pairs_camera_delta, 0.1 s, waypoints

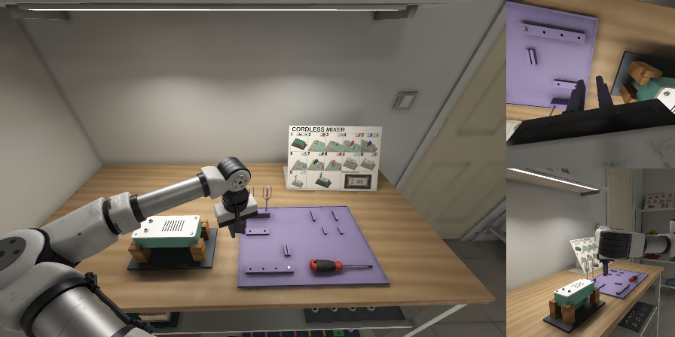R -47 192 584, 0 80 60, -92 23 -31, 21. Base. Camera 632, 0 -80 -60

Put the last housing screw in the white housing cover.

position x=+41 y=+20 z=-4 rotation rx=+0.0 ry=-13.9 rz=-10.6 | base forward=+0 left=+0 turn_left=+0.0
